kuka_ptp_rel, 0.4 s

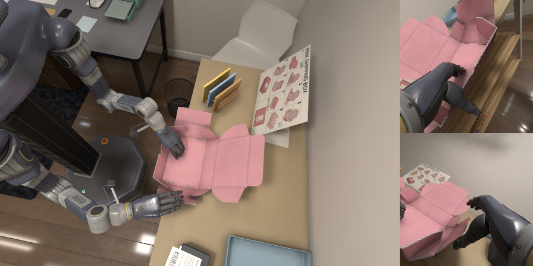R joints 50 9 -32 109 61 -55 -38, 532 -190 913, 57 42 -70, 70 19 69, 96, tips 14 -13 122, 21 106 124, 4 106 125, -13 107 122, -28 104 102. L joints -12 15 -8 105 9 -81 -10, 467 37 795, 3 -1 -100, -85 52 -3, 96, tips 15 12 123, 21 -106 124, 4 -106 125, -13 -107 122, -28 -104 102. Torso joints 507. Base. Camera 612 -302 1753, -2 42 -91, 98 19 7

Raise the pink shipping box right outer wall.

R: PTP_REL {A1 -9.11, A2 6.94, A3 -4.53, A4 2.78, A5 -18.16, A6 0.65, A7 27.76}
R: SET_thumb({thumb_x 0.6, thumb_y 1.6, thumb_z 0.2})
L: PTP_REL {A1 0.36, A2 0.27, A3 0.10, A4 -0.26, A5 0.84, A6 -0.33, A7 -1.25}
L: GRIP(88.6)
